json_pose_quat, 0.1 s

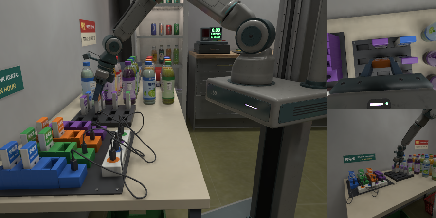R 562 -351 98, 32 -13 -94, -37 -93 0, 46. Base. Camera 706 686 357, -38 -87 -30, -92 40 0
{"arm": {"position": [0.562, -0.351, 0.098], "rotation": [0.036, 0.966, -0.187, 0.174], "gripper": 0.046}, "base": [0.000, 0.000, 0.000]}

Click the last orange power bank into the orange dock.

{"arm": {"position": [0.572, -0.328, 0.122], "gripper": 0.035}}
